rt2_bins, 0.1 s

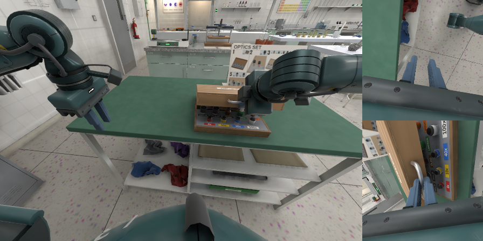R 491 -166 960, 70 0 -71, -71 0 -70, 8. L 352 258 954, 9 1 -100, -100 2 -9, 24. Base. Head 6 40. Camera 114 9 1182, 76 7 -64, 10 -100 0

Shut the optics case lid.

0 126 128 123 128 128 128 239 128 128 128 128 128 128 199 128 128 128 128 128
